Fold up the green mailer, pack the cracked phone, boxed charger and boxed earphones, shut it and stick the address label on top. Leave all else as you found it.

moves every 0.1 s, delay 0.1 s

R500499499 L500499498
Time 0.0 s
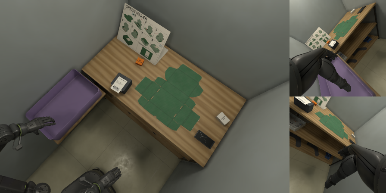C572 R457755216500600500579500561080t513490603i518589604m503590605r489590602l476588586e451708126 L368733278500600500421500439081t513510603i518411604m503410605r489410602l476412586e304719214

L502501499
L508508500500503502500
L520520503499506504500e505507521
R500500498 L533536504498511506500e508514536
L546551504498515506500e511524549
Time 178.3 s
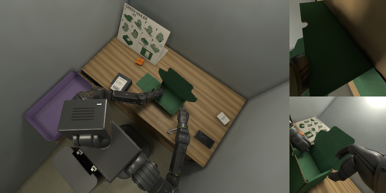C572 R564764309508582557514443581050t513508604i520570605m505571606r491534556l482533549e538751195 L535794358529547583406496535000t511469604i520457605m505458605r492464547l482465543e429755335

R534499503492493500500
R549499505489491500500e555467513
R560498505487490500500e555465521
R564497506487489500500e546471530
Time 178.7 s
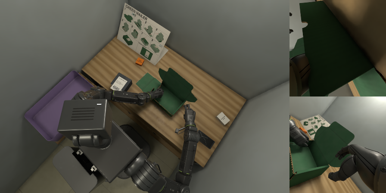C572 R578765310503588548506452588050t513508604i520570605m505571606r491534556l482533549e554741199 L535794358529547583406496535000t511469604i520457605m505458605r492464547l482465543e429755335

R560497512489491500500
R552498519492493500500
R538499522495496500500
R523500521
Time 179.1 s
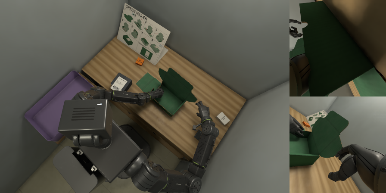C572 R596764315498592538497462592050t513508604i520570605m505571606r491534556l482533549e564736213 L535794358529547583406496535000t511469604i520457605m505458605r492464547l482465543e429755335

R507500518
R494501515
R486500514
R483500511
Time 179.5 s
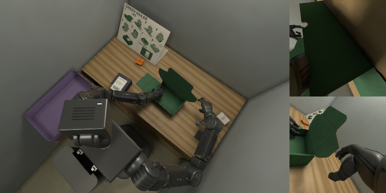C572 R597764321498593537497463593050t513508604i520570605m505571606r491534556l482533549e565737219 L535794358529547583406496535000t511469604i520457605m505458605r492464547l482465543e429755335

R481500503502501500500
R479501492503501500500
R473502482505503500500
R466504477507504500500
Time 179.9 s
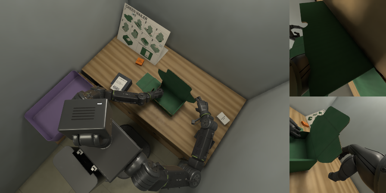C572 R590765319499592540498460592050t513508604i520570605m505571606r491534556l482533549e563738214 L535794358529547583406496535000t511469604i520457605m505458604r492464547l482465543e429755335

R459505482510505500500
R455505491512507500500i500501499
R456503508514510499500
R461501523515512499500i501500500
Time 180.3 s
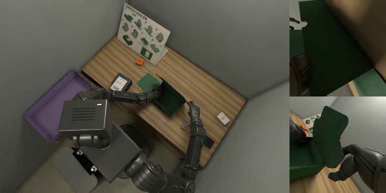C572 R576766316504586551506449586051t513508604i519572605m505571606r491534556l482533549e553744203 L535794358530547583407497535000t511469604i520458605m505458604r492464547l482465543e428755335

R471499535515513498500
R482499542513513498500r500499500
R494501546510513498500
R503504547507512499500
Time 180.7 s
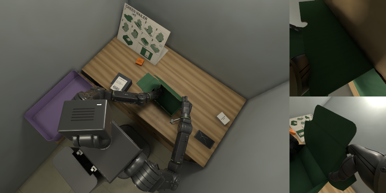C572 R570765328514576563517436575050t513508604i520571605m505571606r491534553l482533549e537757215 L535794358529547583406496535000t512469604i520457605m505458605r492464547l482465543e429755335

R508507543503509499500 Lt502487495
R511509536501506499500r501500503
R513511530
R513513525
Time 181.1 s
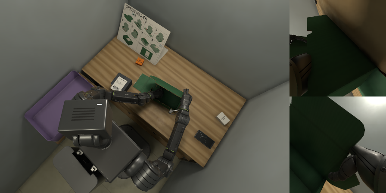C572 R574766341519574564522433571050t513508604i520571605m505571606r492535551l482533549e534759228 L535794358528547583406496534000t513467603i519460604m505458605r492464547l482465543e429755335

R508510512 Li499502499m500506497
R500504497500499500500 Lt501496499i499502499m500502499
R489497480500497501500r500499506 Lt501495499m500503499r500500501
R482492468500495501500r500499506 Lt501493498i499503499
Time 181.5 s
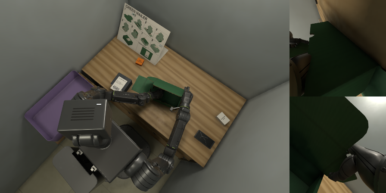C572 R574767341519575564521433571050t513508604i520571605m505571606r492535555l482533550e535759228 L535795358528547583406496534000t513465603i520458604m505460604r492464547l482465543e429755335

R484493471r500499505 Lt501491497i499504498m500504498
R490496483500497500500r500498503 Li499505498r499499499
Rr500499502 Lt501491497m499505498
Rr500498501 Lt501492497m499504498l500499500
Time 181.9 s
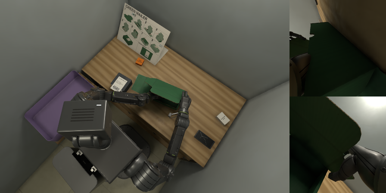C572 R570765334516575565519433572050t513508604i520571605m505571606r492534560l482533550e535758220 L535794357529547584406496534000t513464603i520458605m505460604r491464547l482465543e429755334

Rr500499501 Lt499500500i499501500m500501500
R500500501 L500501501500500500500r500501501l500500501
Rr500499500 Lr500501502l501501502
Rr500499499 Lt500498500r500501503
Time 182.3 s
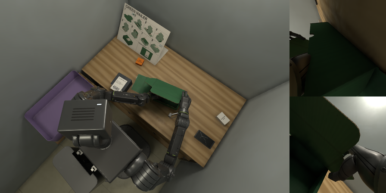C572 R570765334516575564519434573050t513508604i520571605m505571606r492533560l482533550e535758220 L535795357528549583406495534000t513466604i520458605m506460605r491464548l482465544e429755335

Rr500499498 Lt500498499m499500499l501501502
hold
Rr501500497 Lm500501499
R499500497500500500500 Lm500501500
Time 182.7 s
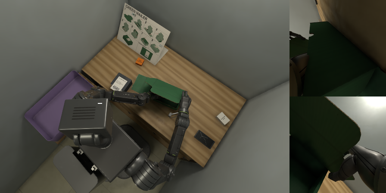C572 R570765334516575564519434572050t513508604i520571605m505571606r492533558l482533550e535758220 L535795357528548583406496534000t513465603i519458605m505459604r491465550l482466545e429755335

R496499483498497500500r500500497 L500500501502500498500t500498500
R491497466495494501500r500501497 L500501501503500496500
R488496452493492501500 L501501502505500495500
R487496448492491501500r500501498 L501502502505500495500
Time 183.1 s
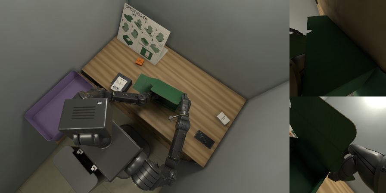C572 R568764325513578562515437576050t513508604i520571605m505571606r492534555l482533550e538756210 L535794357529546584406498534000t513465604i519458605m505459605r491465550l482466546e428756333

R489497456493492501500 L501503503505499496500
R492498469495494501500r499500500
R495499483i500496500r500500501 L500504503503499497500
hold
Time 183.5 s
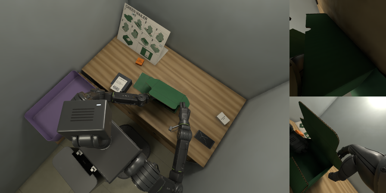C572 R565763312508582557510442581052t513508604i520574605m505571606r492534554l482533550e543749197 L535794357530544584406498535000t513465604i519458605m505459605r491465550l482466546e428756333

R499501498499499501500i500495500r500500501
Ri499494500
hold
Ri500494500
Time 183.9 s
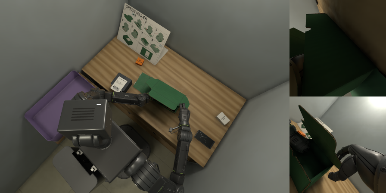C572 R565764312507582557510443581051t513508604i520572605m505571606r492534555l482533550e544748197 L535794357530545584406498535000t513465604i519458605m505459605r491465550l482466546e428756333

Rr500500501
R503498500499498500500
R508493500497494500500i500495500
R514487500494489500500
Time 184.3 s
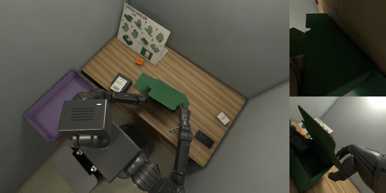C572 R565763312505583556508444582050t513508604i520570605m505571606r492534556l482533550e546746196 L535794357530545584406498535000t513465604i519458605m505459605r491465550l482466546e428756333

R521483499491485500500e547462504
R529483499489484500500e545461510 L501502503501497497500t500499500i500501500m501500500r500501501l500500501
R539488500488486500500 L500500503496492498500t500504500i501495500m501494500r500500502
R546493503487488499500i499499500 L500497501491487500500t500511501i502488501m500486501r500500503l500501503
